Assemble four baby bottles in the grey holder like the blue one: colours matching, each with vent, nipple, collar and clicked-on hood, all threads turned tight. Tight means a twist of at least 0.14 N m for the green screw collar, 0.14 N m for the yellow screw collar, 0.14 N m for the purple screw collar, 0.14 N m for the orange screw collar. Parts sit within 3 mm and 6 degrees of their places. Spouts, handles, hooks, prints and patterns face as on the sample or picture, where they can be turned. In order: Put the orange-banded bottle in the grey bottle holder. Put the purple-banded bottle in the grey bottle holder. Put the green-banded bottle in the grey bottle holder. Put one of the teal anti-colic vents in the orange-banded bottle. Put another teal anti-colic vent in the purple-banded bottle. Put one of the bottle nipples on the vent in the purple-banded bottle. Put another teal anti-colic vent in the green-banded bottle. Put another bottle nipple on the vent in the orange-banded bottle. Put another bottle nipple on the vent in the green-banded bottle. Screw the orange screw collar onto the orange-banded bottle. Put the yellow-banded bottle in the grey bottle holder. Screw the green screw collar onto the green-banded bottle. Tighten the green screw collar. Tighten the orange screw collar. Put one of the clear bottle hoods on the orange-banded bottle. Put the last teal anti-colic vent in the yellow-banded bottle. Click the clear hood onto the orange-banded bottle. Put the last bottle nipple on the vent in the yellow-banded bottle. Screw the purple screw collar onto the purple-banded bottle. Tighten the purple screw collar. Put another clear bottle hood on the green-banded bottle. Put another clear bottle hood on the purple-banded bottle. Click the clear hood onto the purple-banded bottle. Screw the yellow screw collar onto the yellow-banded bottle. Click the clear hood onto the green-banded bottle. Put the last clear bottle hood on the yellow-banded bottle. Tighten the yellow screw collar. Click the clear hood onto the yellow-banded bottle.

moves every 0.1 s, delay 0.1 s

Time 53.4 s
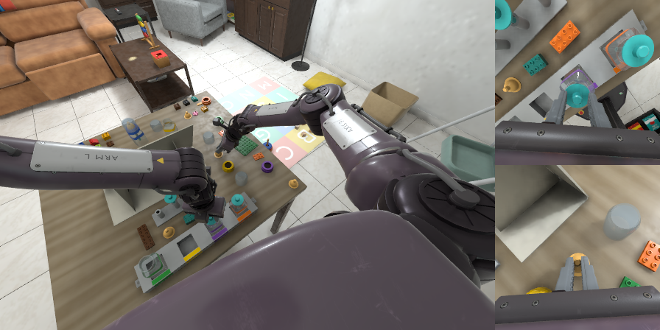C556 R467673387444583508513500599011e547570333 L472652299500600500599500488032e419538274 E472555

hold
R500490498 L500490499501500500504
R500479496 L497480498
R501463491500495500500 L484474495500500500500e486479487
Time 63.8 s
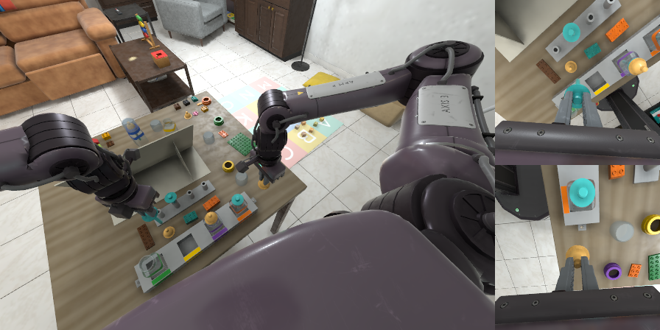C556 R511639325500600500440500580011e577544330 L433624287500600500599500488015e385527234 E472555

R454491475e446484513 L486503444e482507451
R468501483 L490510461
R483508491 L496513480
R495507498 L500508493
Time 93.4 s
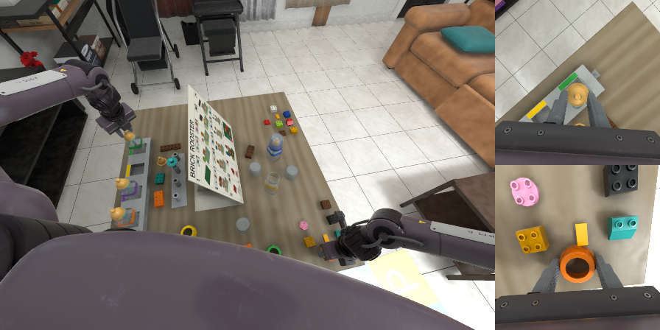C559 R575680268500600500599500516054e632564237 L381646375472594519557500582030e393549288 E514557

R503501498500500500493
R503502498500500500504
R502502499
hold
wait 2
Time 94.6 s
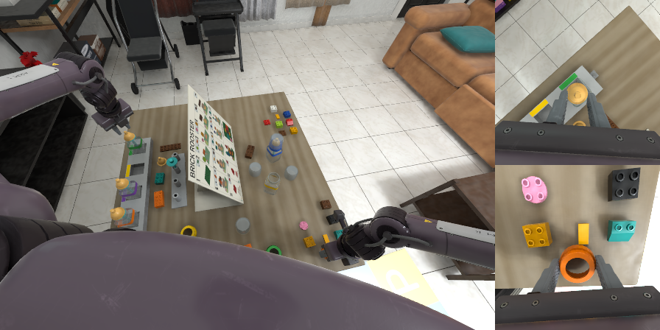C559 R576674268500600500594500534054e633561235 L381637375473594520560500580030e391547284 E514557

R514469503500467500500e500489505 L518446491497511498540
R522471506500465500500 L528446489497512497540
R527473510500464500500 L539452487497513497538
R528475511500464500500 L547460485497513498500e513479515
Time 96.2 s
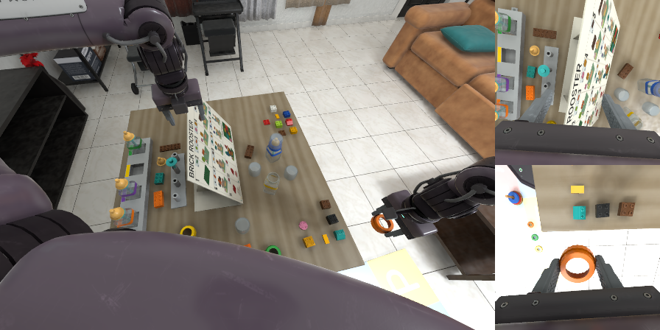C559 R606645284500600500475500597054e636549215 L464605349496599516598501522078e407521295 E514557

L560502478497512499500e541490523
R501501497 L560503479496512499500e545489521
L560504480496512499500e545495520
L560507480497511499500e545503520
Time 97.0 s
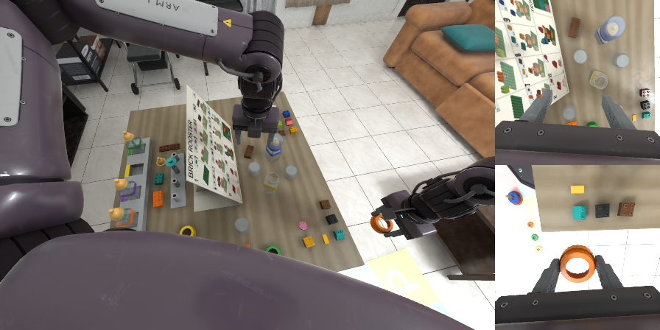C559 R604645283500600500475500597054e635549215 L513615333500600506599501486078e446518310 E514557

L535546486497511500500
L526552489497511500500
L517555492497511500500
L509553494498510500500
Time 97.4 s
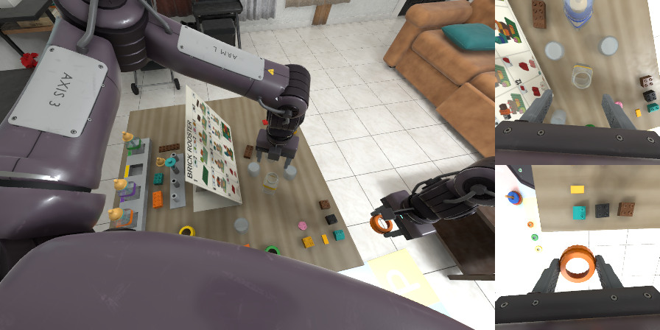C559 R604645283500600500475500597054e634549214 L525637329500600501595500469078e461531313 E514557

L504541496499507500500
L501526497
L500512497
hold
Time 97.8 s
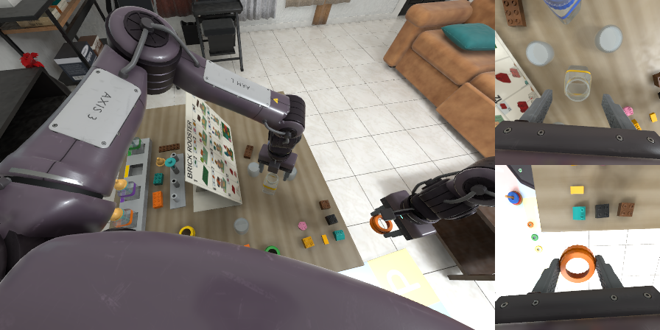C559 R604645283500600500475500597054e634549214 L526650328500600500593500462078e465539314 E514557

hold
hold
L501505499
L501511499
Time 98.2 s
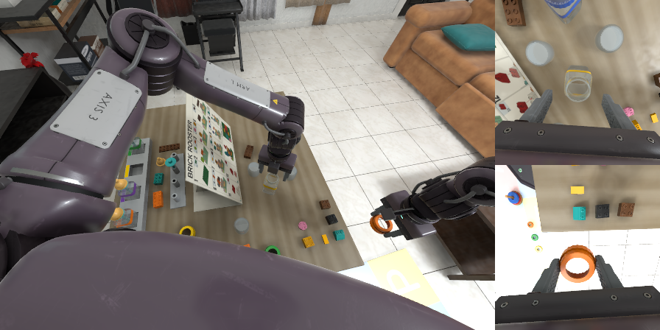C559 R604645283500600500475500597054e635549215 L526650329500600500593500463078e465539315 E514557

L501520498
L501526498
L501527498
L500524498
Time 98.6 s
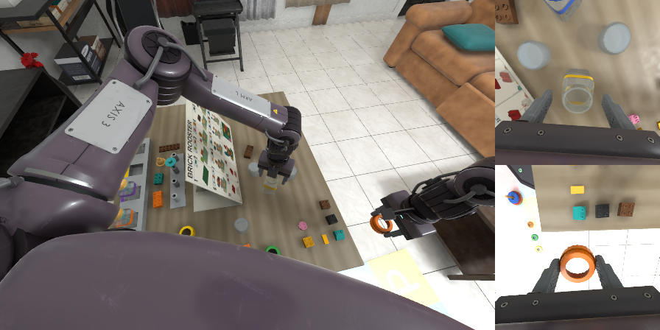C559 R604645283500600500475500597054e634549214 L526660329500600500593500463078e467546315 E514557

L500518497
L500512497
L500506497
hold
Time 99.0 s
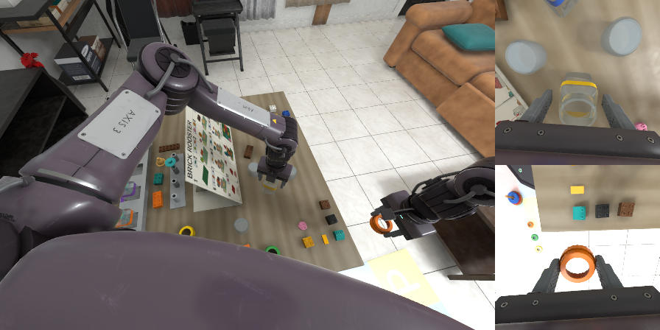C559 R604645283500600500475500597054e634549214 L526666329500600500593500463078e468550314 E514557

hold
L501500498500500501472
hold
hold
hold
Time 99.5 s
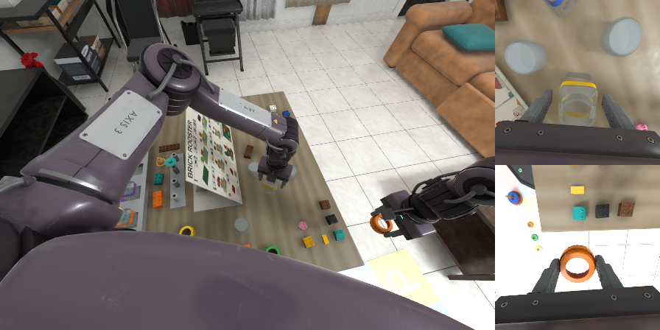C559 R604645283500600500475500597054e634549214 L526666329500600500593500463075e469550314 E514557

hold
hold
hold
L500501497500500500495
hold
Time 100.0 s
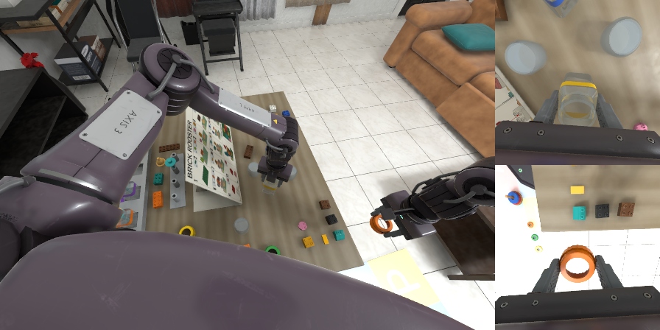C559 R604645283500600500475500597054e634549214 L526666329500600500593500463053e469550314 E514557

hold
L500491498
L500479498500499500500
L499462498500498500500
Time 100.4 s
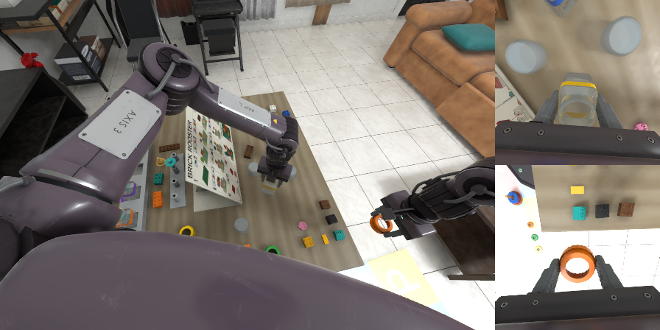C559 R604645283500600500475500597054e634549214 L526663329500600500593500463053e467547315 E514557

L498448497500496500500e487472500
L496440499500495501500
L493438500499495501500
L489439501499495501500
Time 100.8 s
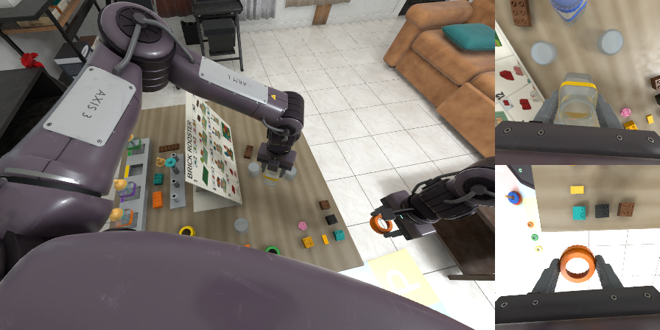C559 R604645283500600500475500597054e634549214 L524640329500600501595500468053e459531314 E514557

L485441503499495500500
L480443506499495500500
L474446508500495501500e474476490
L467450511500496501500e475472485
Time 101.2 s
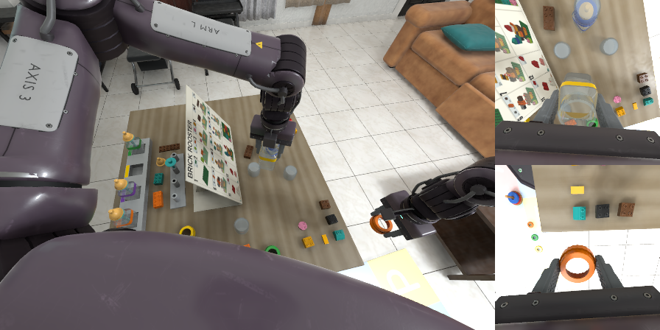C559 R604645283500600500475500597054e635549214 L516614333501600500597499475053e447518309 E514557

L462456513499496501500e473476484
L456463515499495500500e470486487
L451471517500495500500e470495490
L447480518500495501500e473500491
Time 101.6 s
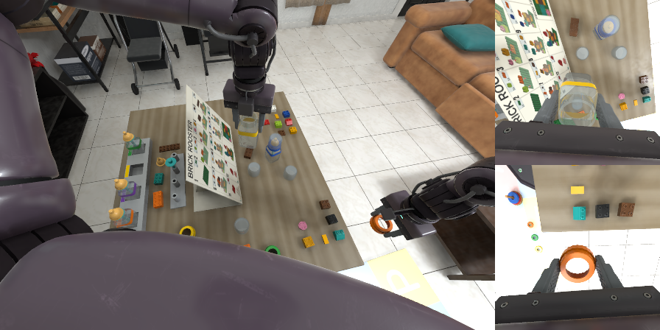C559 R604645283500600500475500597054e635549215 L498595340501600500598500482053e431508301 E514557

L445487519499495501500e480497490
L445493520500495500500e483499491
L444497519500495500500e484505496
L443501517500495501500
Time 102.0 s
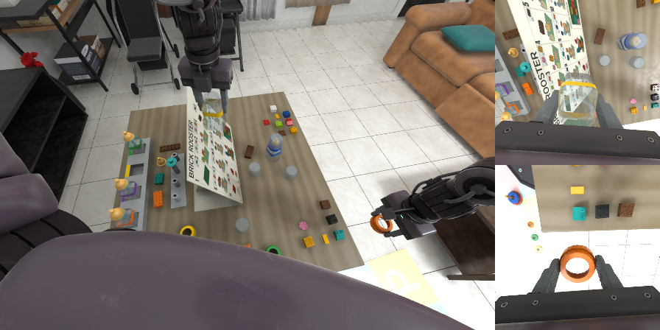C559 R605645284500600500475500597054e636549215 L474590350501600500599499489053e419506293 E514557

L443504516500495501500
L442509514500495501500
L442513511500495501500
L442518506500495500500
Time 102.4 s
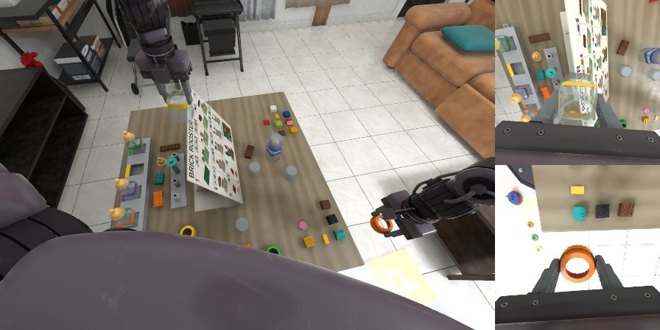C559 R605645284500600500475500597054e636549215 L448593358500600500600500496053e408511289 E514557

L443523502500495500500
L445529498500495501500
L449534494500494501500
L454540489499494500500
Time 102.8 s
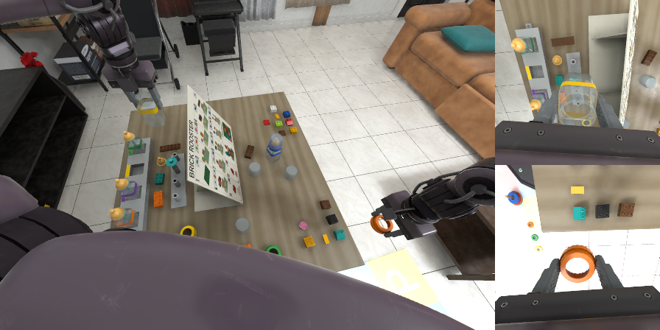C559 R606645284500600500475500597054e636549215 L423604360500600500600500503053e398521285 E514557

L458544486499495500500e490538508
L462546483500495501500e490542506
L464548480500494501500e493538504
L465548480500495500500e498531506
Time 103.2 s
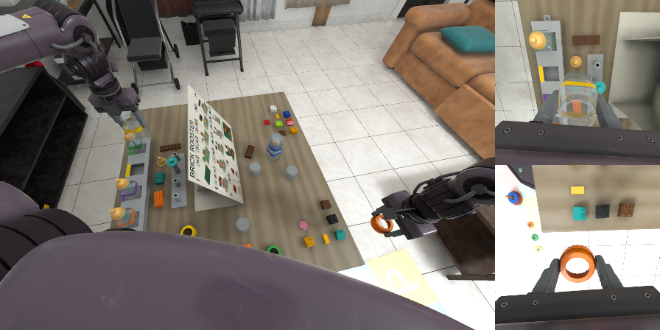C559 R606645284500600500475500597054e637549215 L405624356500600500599500511053e388539280 E514557

L466548480500495500500e501523507
L469549481500495500500e505519513
L474548484500495500500e510514520
L484538488e514510525
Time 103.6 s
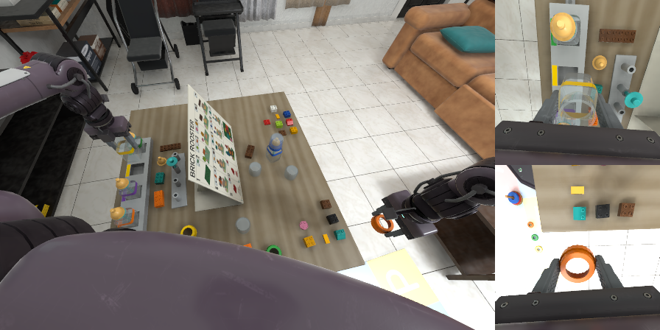C559 R606645284500600500475500597054e637549215 L390645350500600500598500518053e385549275 E514557

L493525492
L499512494
hold
L502499495
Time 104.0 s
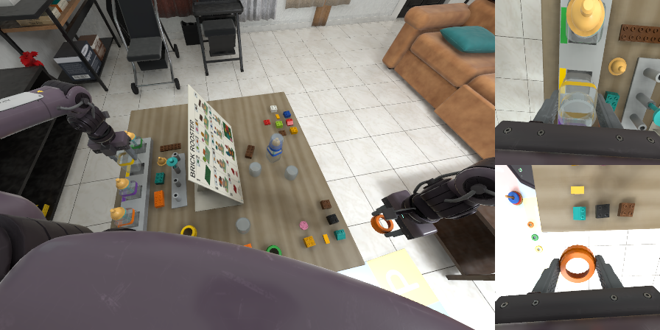C559 R606645284500600500475500597054e637549215 L386655348500600500598500519053e385551276 E514557

hold
L501500495
L502504495
L502508494
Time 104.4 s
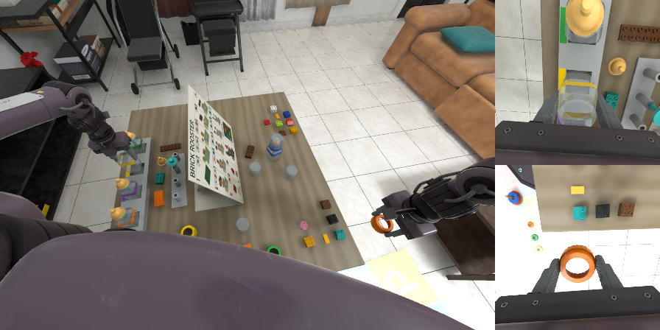C559 R606645284500600500475500597054e637549215 L386655349500600500598500519053e385551276 E514557

L502510494
L501511495
L501512495
L500512495
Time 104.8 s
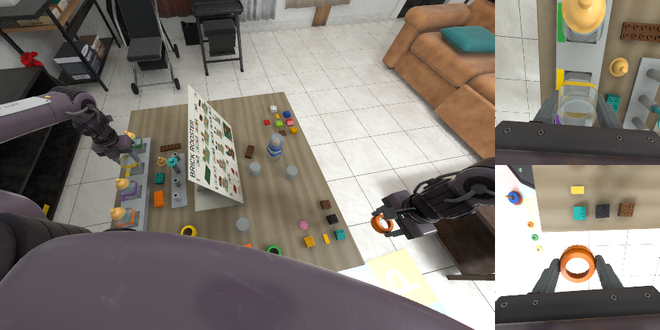C559 R606645284500600500475500597054e637549215 L386660348500600500598500519053e386552278 E514557

L500510495
L500508495
L501504495
L501501495
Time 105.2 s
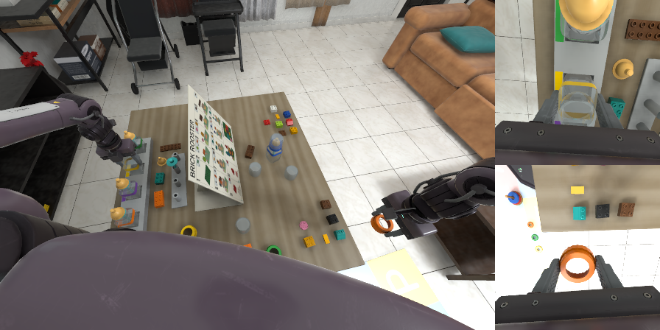C559 R606645284500600500475500597054e637549215 L386665348500600500598500519053e387553279 E514557

hold
hold
L500500495499499500521
hold
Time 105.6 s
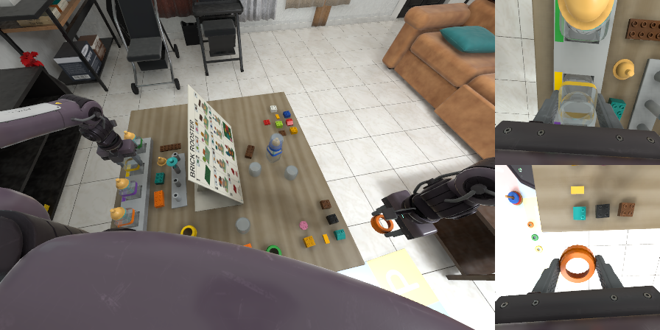C559 R606645284500600500475500597054e637549215 L386665348500600500598500520053e387553280 E514557

hold
hold
hold
hold
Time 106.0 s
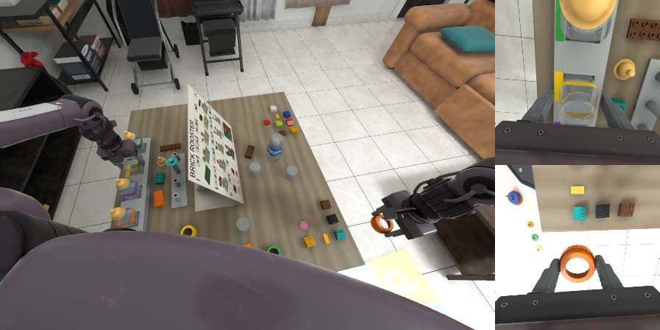C559 R606645284500600500475500597054e637549215 L386665348500600500598500520074e387553280 E514557

L501494496
L501485496
L501470496
L502453495
